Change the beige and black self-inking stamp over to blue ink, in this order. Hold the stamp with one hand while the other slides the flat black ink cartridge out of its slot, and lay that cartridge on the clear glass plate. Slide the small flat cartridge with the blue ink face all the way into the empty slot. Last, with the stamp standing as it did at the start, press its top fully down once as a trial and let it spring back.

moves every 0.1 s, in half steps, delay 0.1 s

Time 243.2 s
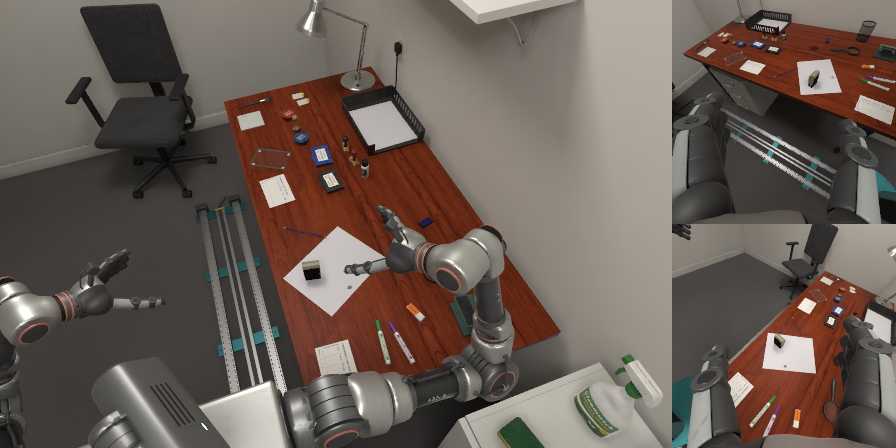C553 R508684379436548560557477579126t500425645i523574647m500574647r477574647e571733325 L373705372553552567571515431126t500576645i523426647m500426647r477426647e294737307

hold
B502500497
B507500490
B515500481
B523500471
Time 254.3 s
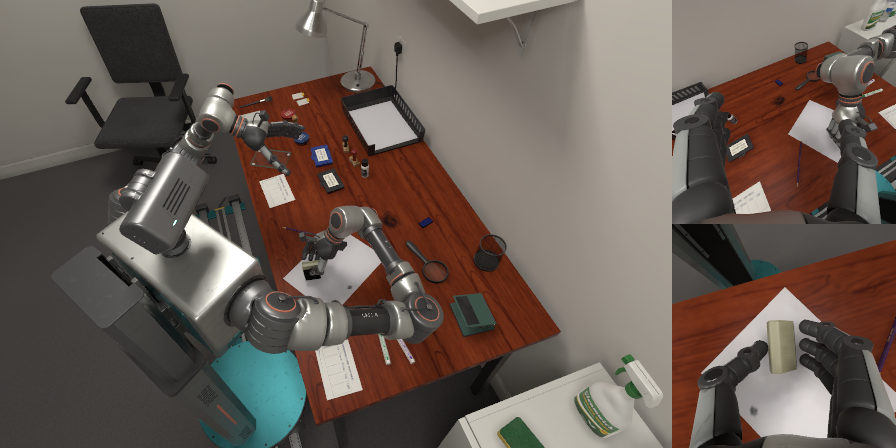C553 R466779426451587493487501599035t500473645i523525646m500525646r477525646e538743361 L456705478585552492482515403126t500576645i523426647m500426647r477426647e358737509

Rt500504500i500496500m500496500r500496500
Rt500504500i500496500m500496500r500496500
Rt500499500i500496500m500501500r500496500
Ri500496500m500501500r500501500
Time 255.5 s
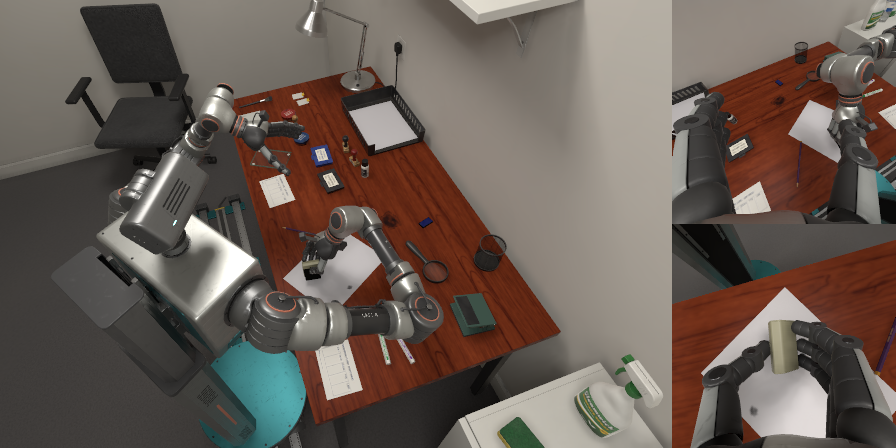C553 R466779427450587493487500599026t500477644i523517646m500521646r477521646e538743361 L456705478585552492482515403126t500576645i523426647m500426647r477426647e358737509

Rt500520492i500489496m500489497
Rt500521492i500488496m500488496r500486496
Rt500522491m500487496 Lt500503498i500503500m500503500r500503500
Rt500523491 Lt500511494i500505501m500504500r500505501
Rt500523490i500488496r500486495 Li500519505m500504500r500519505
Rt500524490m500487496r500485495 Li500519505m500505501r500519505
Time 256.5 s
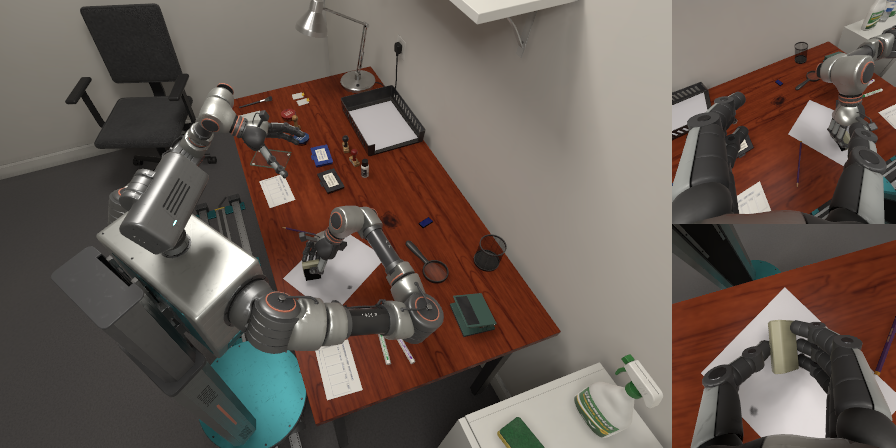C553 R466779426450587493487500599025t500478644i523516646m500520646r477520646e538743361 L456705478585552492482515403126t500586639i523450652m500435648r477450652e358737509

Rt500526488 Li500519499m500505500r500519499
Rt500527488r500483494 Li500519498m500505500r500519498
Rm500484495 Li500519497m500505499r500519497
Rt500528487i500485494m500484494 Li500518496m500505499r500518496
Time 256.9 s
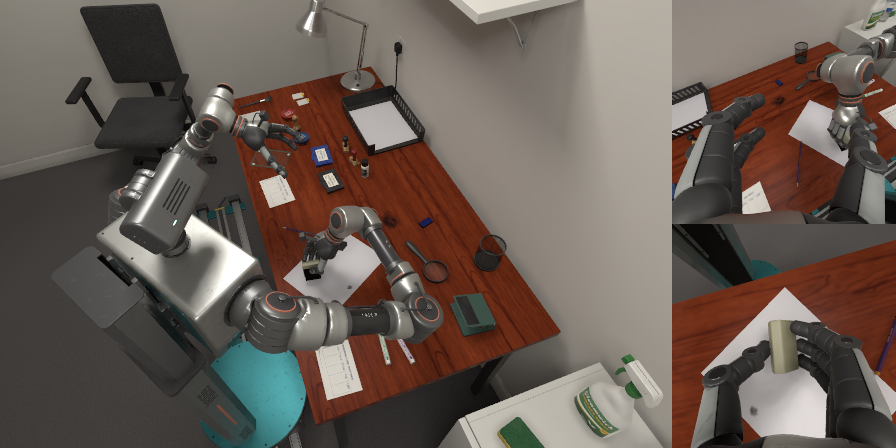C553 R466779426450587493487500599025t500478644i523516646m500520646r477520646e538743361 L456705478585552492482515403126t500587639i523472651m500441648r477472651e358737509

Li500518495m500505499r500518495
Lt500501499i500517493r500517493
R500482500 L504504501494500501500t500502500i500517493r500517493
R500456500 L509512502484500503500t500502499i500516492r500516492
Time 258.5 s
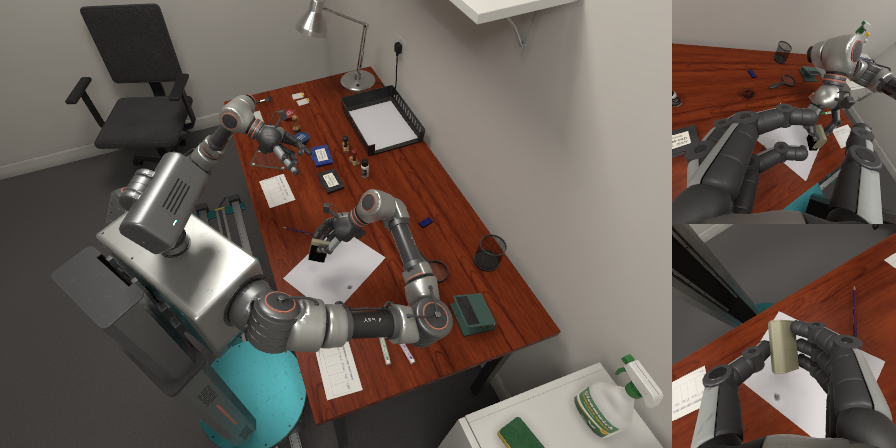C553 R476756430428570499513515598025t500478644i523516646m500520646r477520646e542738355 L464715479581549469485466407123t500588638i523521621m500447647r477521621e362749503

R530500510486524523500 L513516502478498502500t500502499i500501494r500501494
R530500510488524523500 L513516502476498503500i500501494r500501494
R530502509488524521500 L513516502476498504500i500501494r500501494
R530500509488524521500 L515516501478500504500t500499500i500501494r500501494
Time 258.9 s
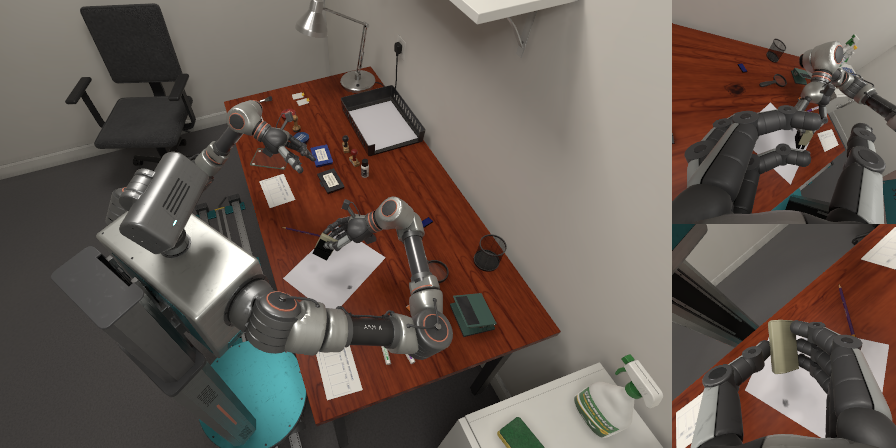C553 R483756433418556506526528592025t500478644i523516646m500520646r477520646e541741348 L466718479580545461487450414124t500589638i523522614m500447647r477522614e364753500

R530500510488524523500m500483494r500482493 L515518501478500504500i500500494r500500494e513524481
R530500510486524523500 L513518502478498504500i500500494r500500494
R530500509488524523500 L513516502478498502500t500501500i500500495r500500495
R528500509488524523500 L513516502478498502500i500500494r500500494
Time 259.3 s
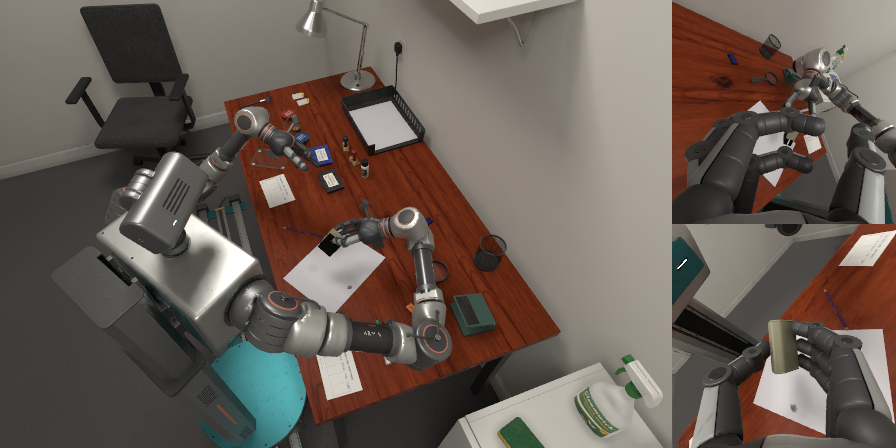C553 R489755435411543517536542583025t500478644i523516646m500520646r477520646e540743343 L469722479579541454489436424123t500588638i523523607m500447647r477523607e366758497

R528500509488524523500 L513516502476498504500i500499495r500499495
R530500510486524523500 L512516500476498504500t500499500i500499494r500499494
R528500509486524523500 L513518502478498504500i500499495r500499495
R528500509488524523500 L513516502478500504500
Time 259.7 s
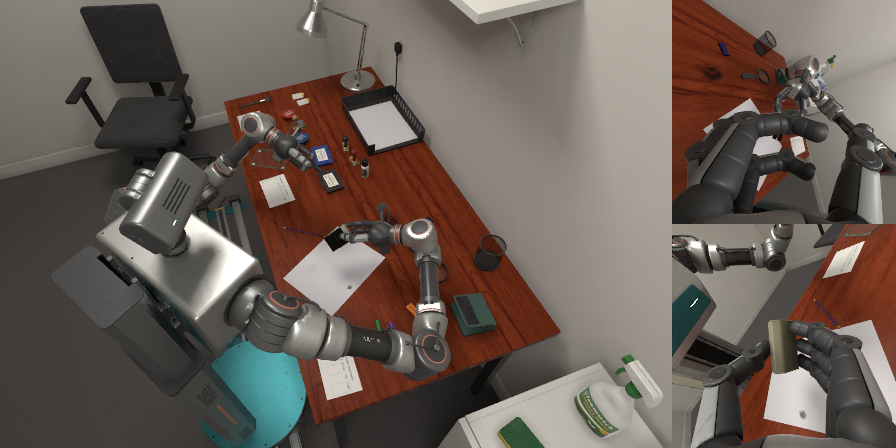C553 R496755437409530530542557571024t500478644i523516646m500520646r477520646e539746338 L472725480579534449492423436124t500589638i523522600m500447647r477522600e367762493

R528500509488524521500 L513516502478500502500t500501500
R528500509488524521500 L512516500478498502500
R528500509488526523500 L513518502476498504500
R528498509488526523500e495502472 L513518502476498504500t500499500
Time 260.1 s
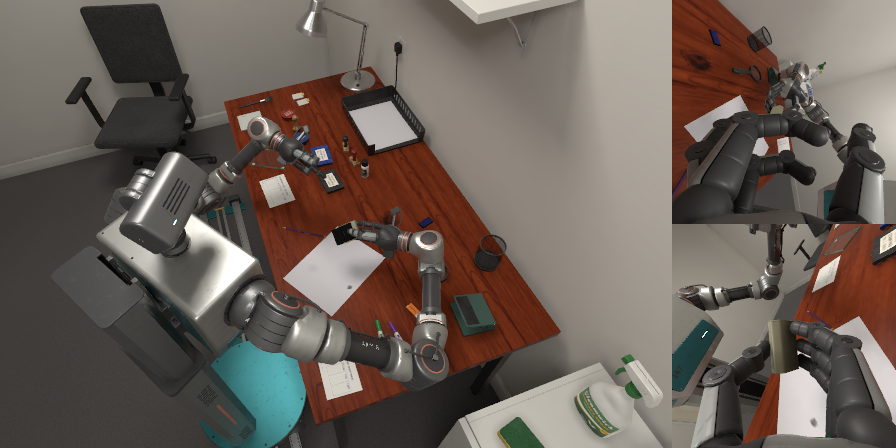C553 R502755440412519544543570557024t500478644i523516646m500520646r477520646e537748333 L475729480578527444494414450124t500589638i523522597m500447647r477522597e369765490

R528498509486524523500e495500474 L512516500478498504500t500498501
R528500509486524523500e493504475 L512518500478498504500t500498501
R528500509488524523500e493506475 L513518502478500502500
R528498509488524523500 L513516502478500502500
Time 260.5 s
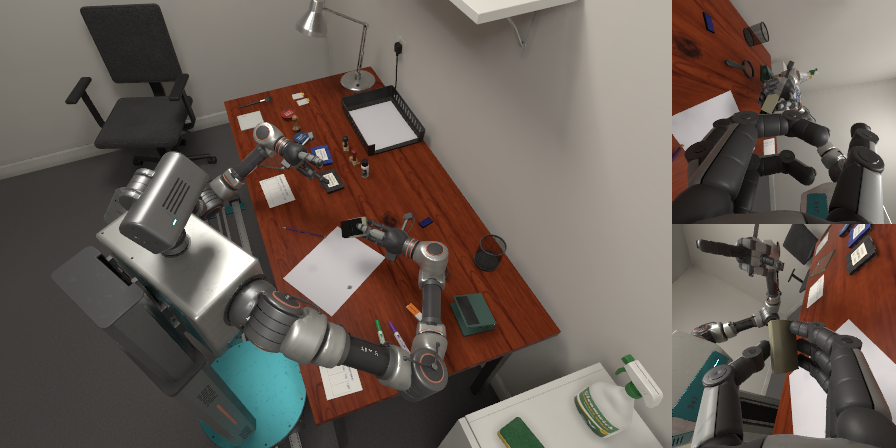C553 R509754442419509558539582541024t500478644i523516646m500520646r477520646e536749327 L478732480578520441498406466123t500588639i523522597m500447647r477522597e371769486

R528498509488524523500 L514516499478498504500
R526498509488524523500 L517516495480498504500
R526500509488526523500 L519516490482498501500
R528498509488526523500t500527488 L520516488482500501500
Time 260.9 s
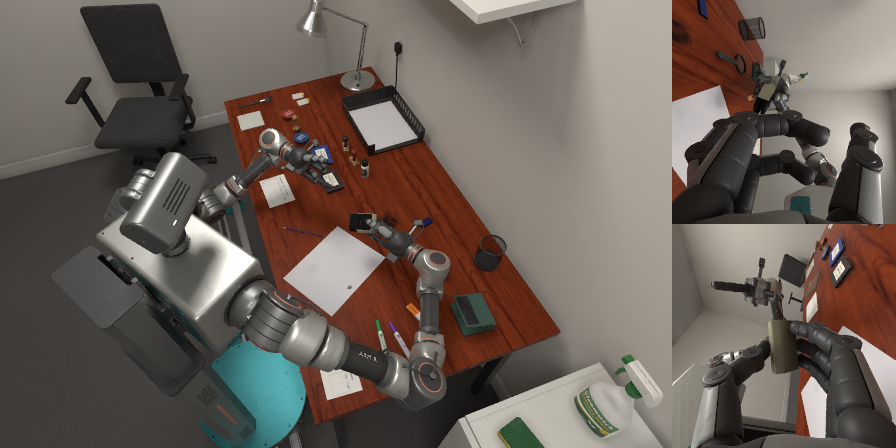C553 R515754445430502571530591527024t500478644i523516646m500520646r477520646e534750322 L481736480578512439500402481122t500587639i523522597m500447647r477522597e373772482

R528498509486524523500 L521516484484500499500
R526498509486524523500 L525516481485498499500
R526498509488524521500 L526516479487498498500
R524496510490522520500 L528516476489500498500
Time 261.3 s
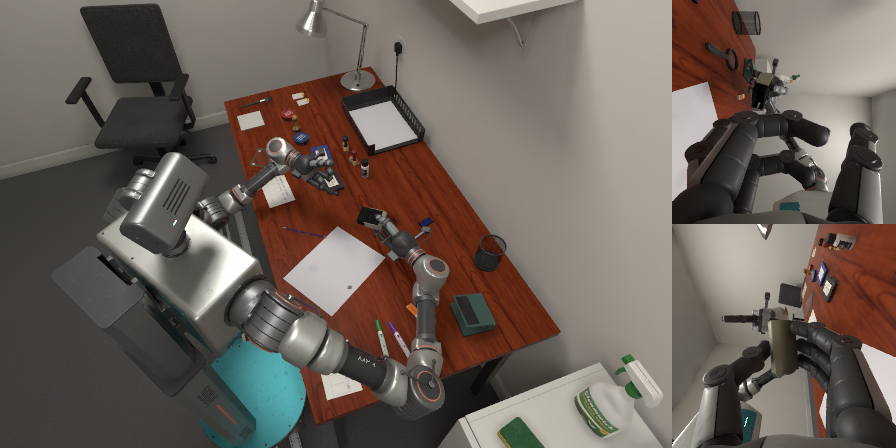C553 R522753447444499583517598513025t500478644i523516646m500520646r477520646e533750317 L486739476579504438500400494122t500587639i523522597m500447647r477522597e376775476

R522498508491520518500 L531514472491500498500
R518498507491516516500 L533514469491500498500
R515500505492514514500 L534514465493500495500e527512462
R513498504494512509500 L538514462495500495500
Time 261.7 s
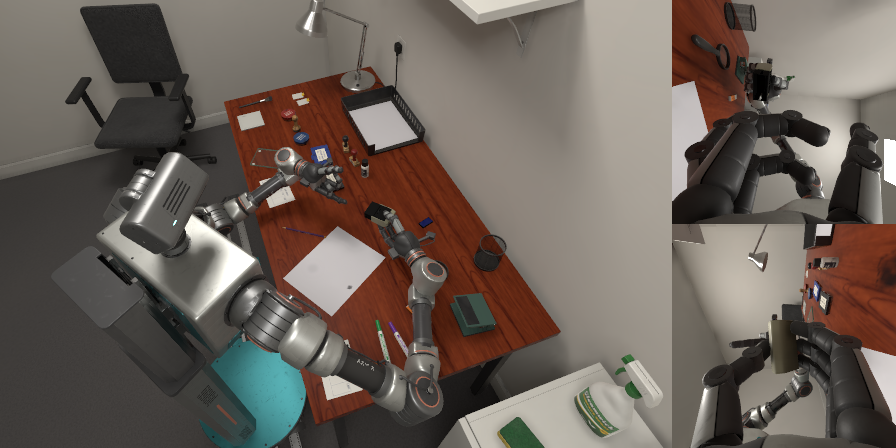C553 R527753449457499590505600503025t500478644i523516646m500520646r477520646e532750315 L492742471578498438498400501122t500587639i523522597m500447647r477522597e380778470

R509498502497508507500 L539514460497498494500
L537514460497498494500
L525510473497500496500
L510504488
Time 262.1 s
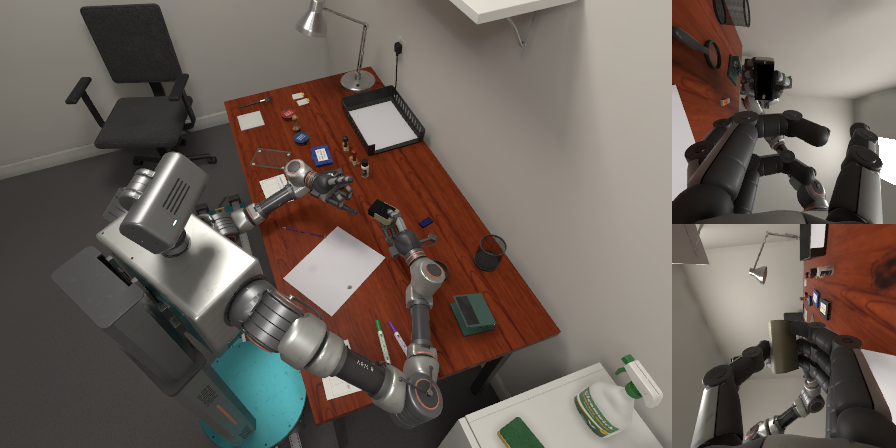C553 R529753450462499593500600501025t500478644i523516646m500520646r477520646e531750314 L501745462578492439494400505122t500587639i523522597m500447647r477522597e386780462

hold
hold
L522502500502498502500
L546506497505498503500
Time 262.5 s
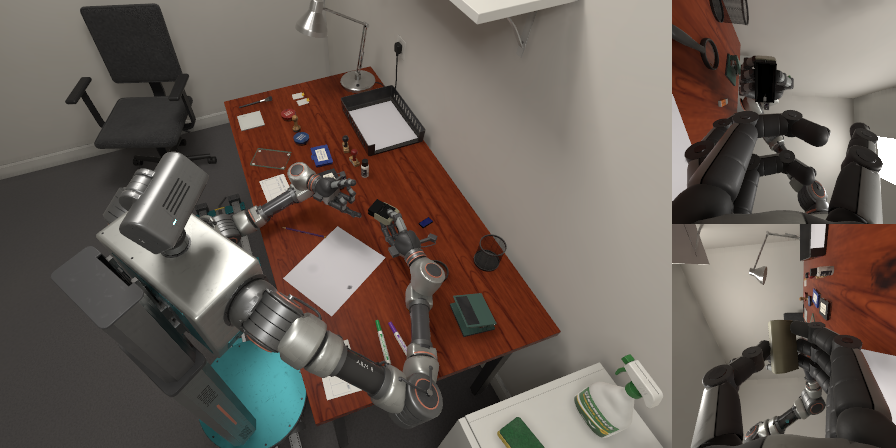C553 R529753450462499593500600501025t500478644i523516646m500520646r477520646e531750314 L502746461578492438493400505122t500587639i523522597m500447647r477522597e387780461

L556506495507498505500
L552506496507496505500
L542504494
L531502494502498502500
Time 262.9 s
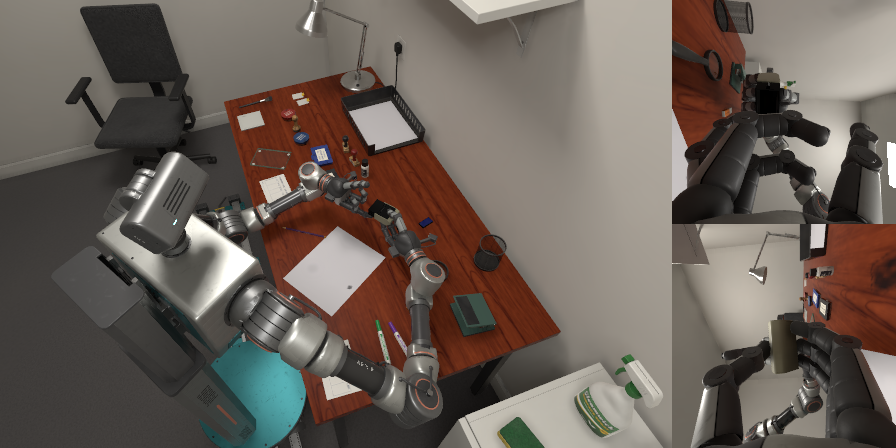C553 R529753450462499593500600501025t500478644i523516646m500520646r477520646e531750314 L513747460579496439496400501122t500587639i523522597m500447647r477522597e395776462

L523500494
L517502493
L511500494
L507500497
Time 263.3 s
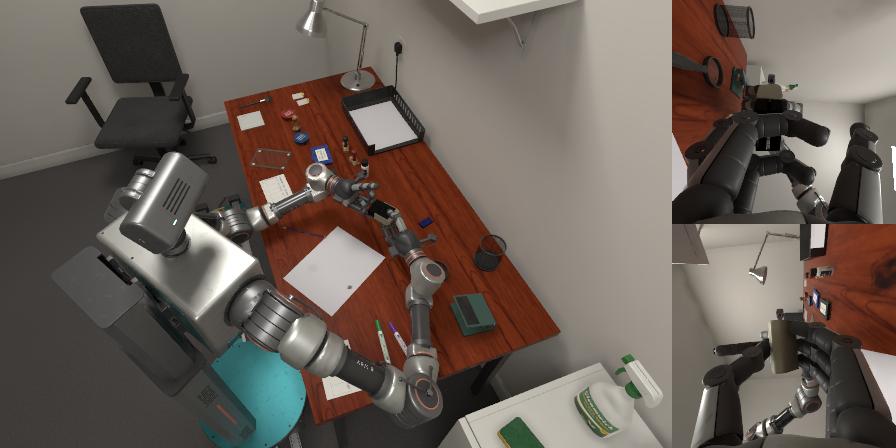C553 R529753450462499593500600501025t500478644i523516646m500520646r477520646e531750314 L518748458580497440497400500122t500587639i523522597m500447647r477522597e399773462

L506500497
L504500497
L504500497i500500501
Lr500500501
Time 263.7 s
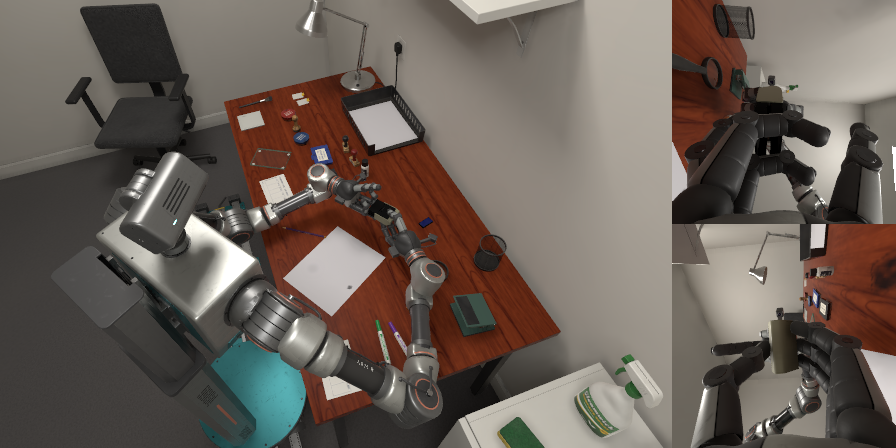C553 R529753450463499593500600501024t500478644i523516646m500520646r477520646e531750314 L520748458580497440497400500122t500587639i523522597m500447647r477522597e400773462

L504500497i500500502r500500502
hold
L503500495i500499503r500500503
L503500495
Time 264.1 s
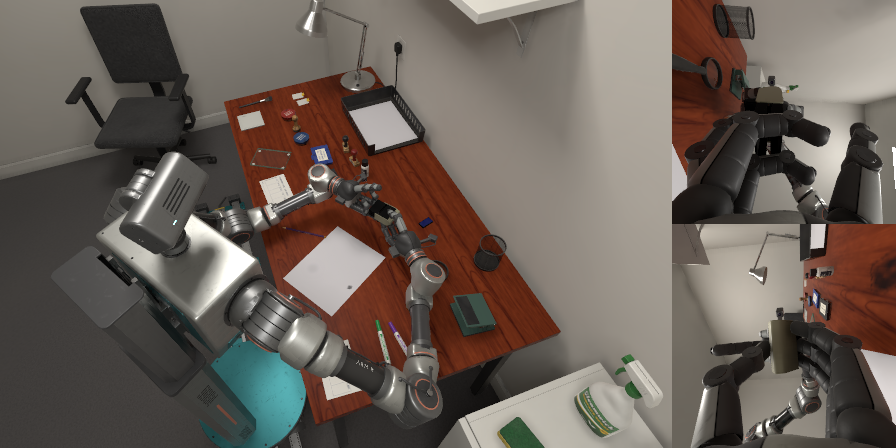C553 R529753449463499593500600501024t500478644i523516646m500520646r477520646e531750314 L520748458580497440497400500122t500587639i523522597m500447647r477522597e400773461

Rt500526489m500482493r500482493
L505500495
hold
L505500495
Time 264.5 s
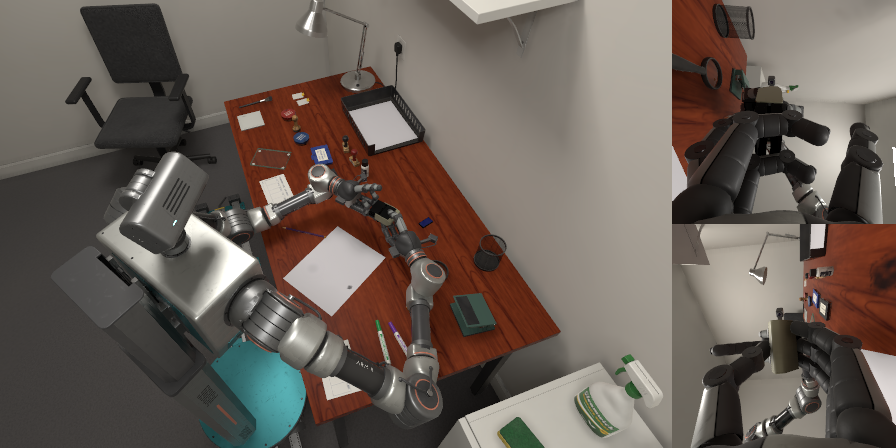C553 R529753449463499593500600501024t500478644i523516646m500520646r477520646e531750313 L520748457580498440497400500122t500587639i523522598m500447647r477522598e400773461

hold
Li500500499r500499499
Li500499499r500498498
Li500499499r500498498
Lr500498499
L502500498i500499502r500498502
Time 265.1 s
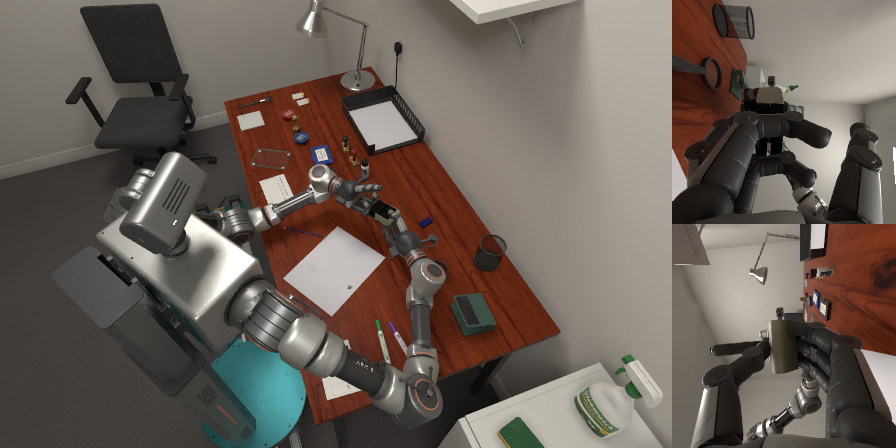C553 R529753449463499593500600501024t500478644i523516646m500520646r477520646e531750313 L521748457580498440497400500122t500587639i523522595m500447647r477521595e401773461

L498500500i500499505r500499505
L496500501
L496500503
L496500503i500501500r500502501
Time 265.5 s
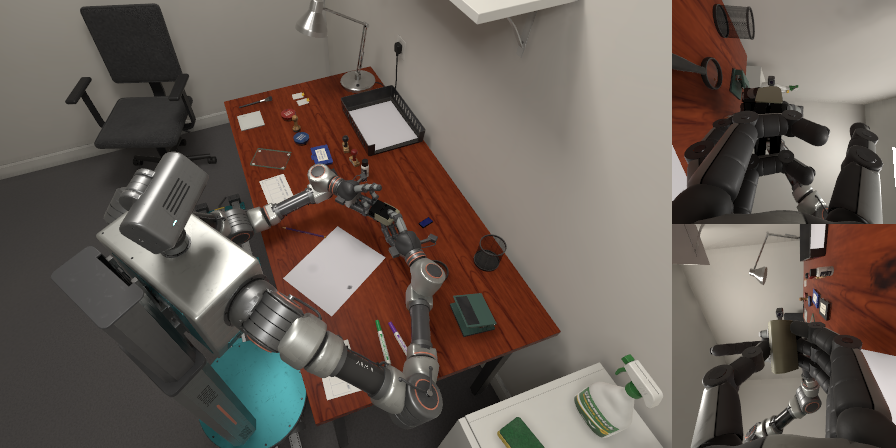C553 R529753449463499593500600501024t500478644i523516646m500520646r477520646e531750314 L520748458580498440497400500122t500587639i523522598m500447647r477521598e400773461

L494500503i500500499r500502500
L489502506i500500497r500503499
L482506514i500500498r500501498
L468508524i500500499r500500499e478510504
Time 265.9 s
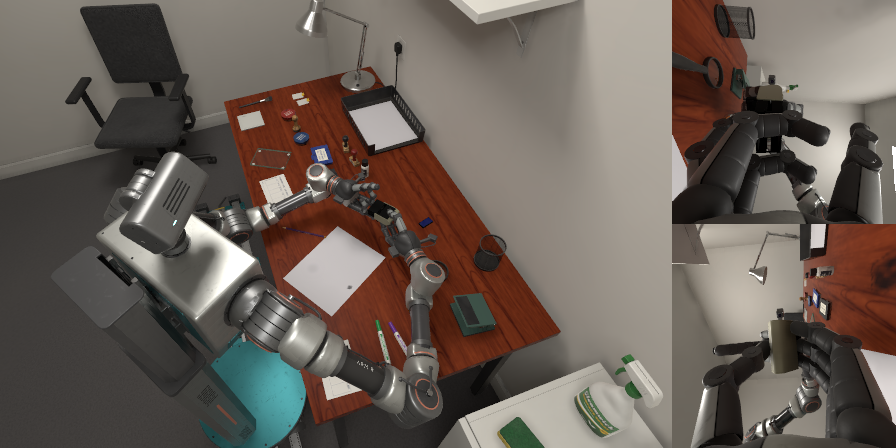C553 R529753450462499593500600501024t500478644i523516646m500520646r477520646e531750314 L518748459580497440497400500122t500587639i523522597m500447647r477523598e399773462

L456508535i500500501r500499500e469512510
L445506541e461514518
L443504543r500499500e459512520
L464502527r500499500e474506511
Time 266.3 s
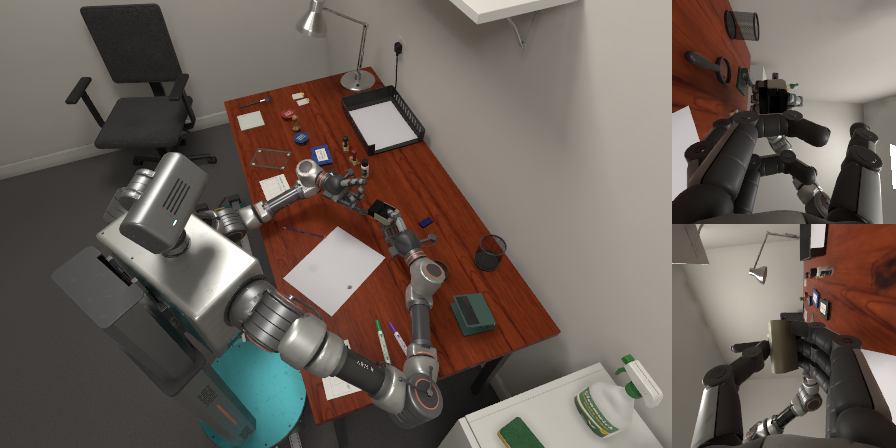C553 R529753450462499593500600501024t500478644i523516646m500520646r477520646e531750314 L508749466580498440497400500122t500587639i523522597m500447647r477522597e392776464

L489500508e493500503
L500500500
hold
Li500500501r500500501
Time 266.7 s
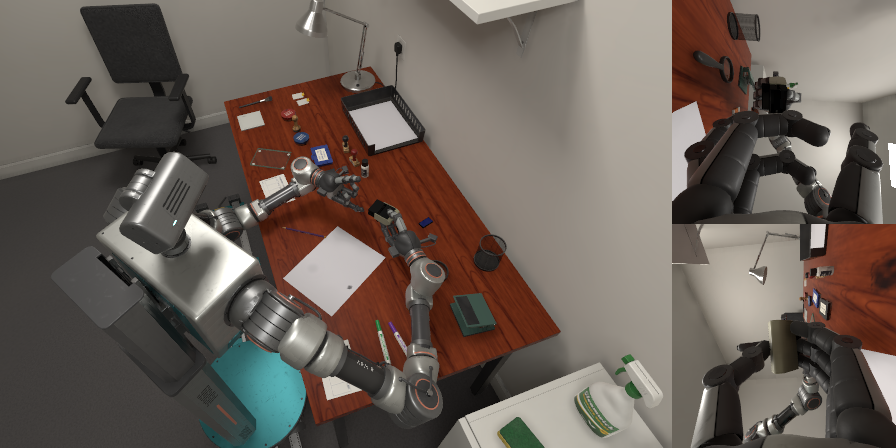C553 R529753450462499593500600501024t500478644i523516646m500520646r477520646e531750314 L505750469580497440497400500122t500587639i523522597m500447647r477522597e389777466

Lt500498501i500495517m500497501r500495517
Lt500495503i500458548m500490501r500458548
Lt500491505i500404545m500483501r500404545
Lt500490505i500383516m500483499r500383516
Lt500492504m500488499
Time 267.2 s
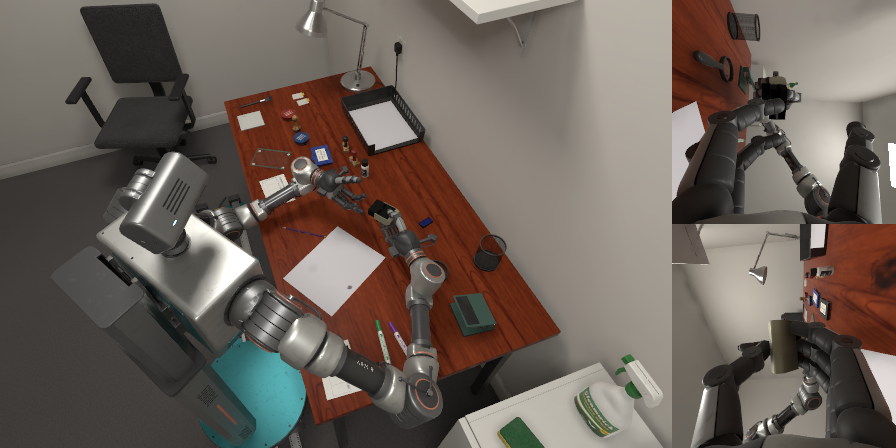C553 R529753450462499593500600501024t500478644i523516646m500520646r477520646e531750314 L505750469580497440497400500126t500582642i523469649m500434648r477469650e389777466

Li500453480r500453480
Li500483488r500483488
Lt500499501
R500500500498500500500 Lt500497500m500503500
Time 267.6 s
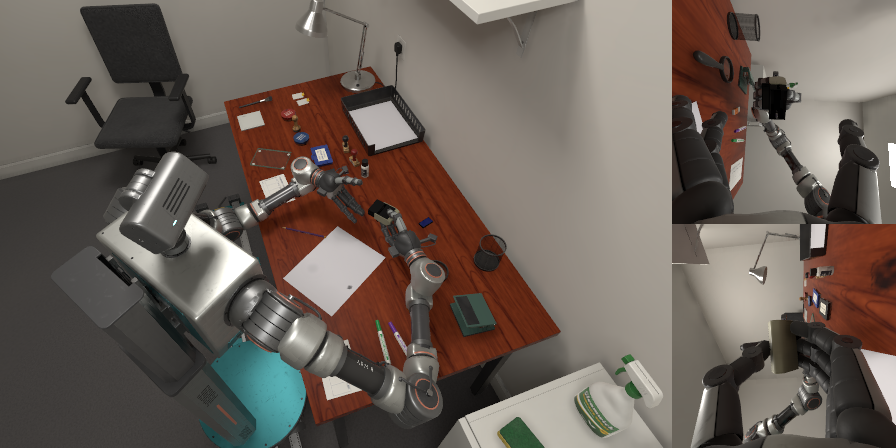C553 R529753450462499593500600501024t500478644i523516646m500520646r477520646e531750314 L505750469580497440497400500126t500576645i523400631m500426647r477399631e389777466

R500498500491500506500 L499504496506496497500t500492500m500509500r500499499
R500496500482500512500 L500506492509494492500t500488500m500512500
R500496500478500514500 L500508490510494490500t500489500m500511500
R502496500478500514500 L500508492512494490500t500491499m500511499
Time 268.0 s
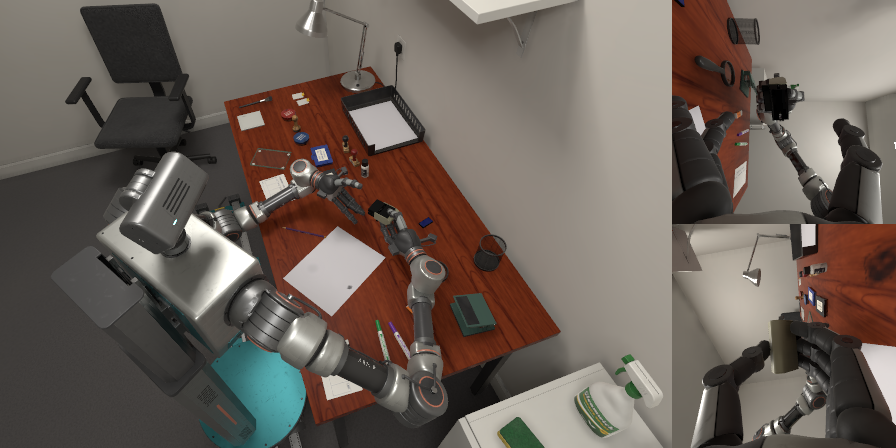C553 R529752450462506592494599492024t500478644i523516646m500520646r477520646e533746313 L505750468581497442493400495114t500567645i523398630m500436647r477399630e388778465

R502496500478500514500 L499508492512494490500t500492500m500511500
R502496502478500514500 L498508490510494490500t500494500m500511500
R500496500478498514500 L500508490510494488500t500494500m500512500
R500496500478498514500 L500506490510494488500t500493500m500512497
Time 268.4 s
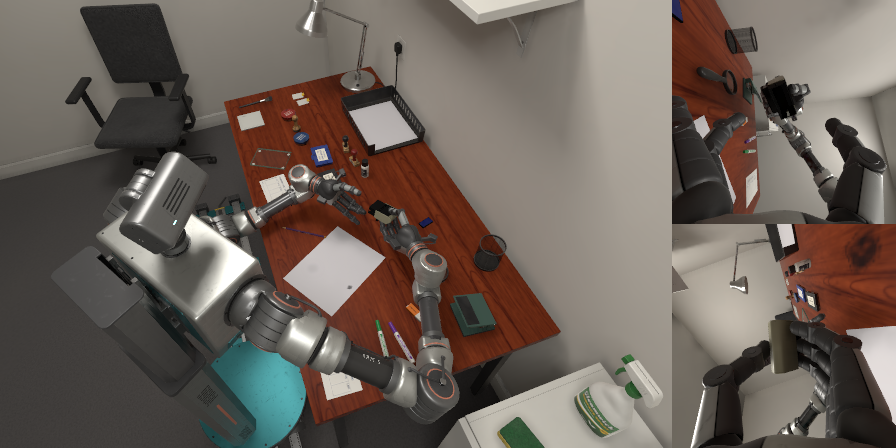C553 R529752450461516591483596476024t500478644i523516646m500520646r477520646e538737314 L505752466584495446486402486093t500559646i523398630m500448647r477399631e387780461

R502498500478500514500 L500508490510494490500t500492499m500511492
R502498500478500514500 L500508490512494490500t500492499m500507493
R502496500478500514500 L500508490512494490500t500491499m500505493
R502496502478500514500 L500508492510492490500t500491496m500503495
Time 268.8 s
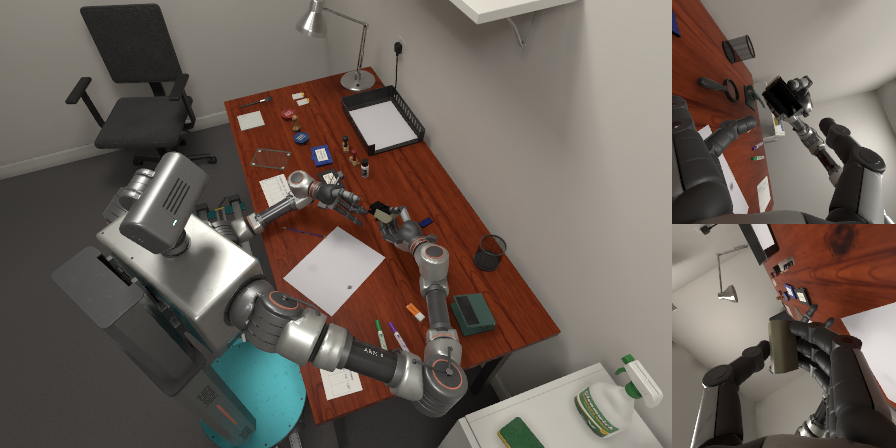C553 R529752450459526587473588461024t500478644i523516646m500520646r477520646e542729316 L505754464586493449478405477072t500551645i523398630m500461640r477399631e385783457

R500496502478498514500 L500508492510492490500t500490493
R502496502478498514500e514466518 L500508490510494490500t500491490
R502496502478500514500 L500508490510494490500t500492499i500501501m500509497r500499499
R502496500478500514500 L500508490510494490500t500501501i500499499m500499500r500498498
